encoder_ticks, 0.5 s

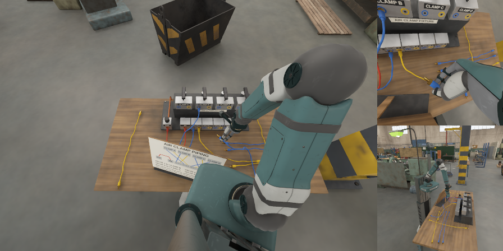R joints -19 30 136 15 49, 343 137 1070, -53 29 -79, 69 -39 -61, 8, tips 15 35 124, 22 59 125, 4 56 126. Torso joints 880. Base. Head 23 63. Camera -2 198 1811, 42 18 -89, 40 -92 0
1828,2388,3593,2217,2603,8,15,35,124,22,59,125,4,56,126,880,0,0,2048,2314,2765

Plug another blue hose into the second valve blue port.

1712,2654,3477,2107,3085,0,18,57,115,21,45,120,4,47,122,880,0,0,2048,2314,2765
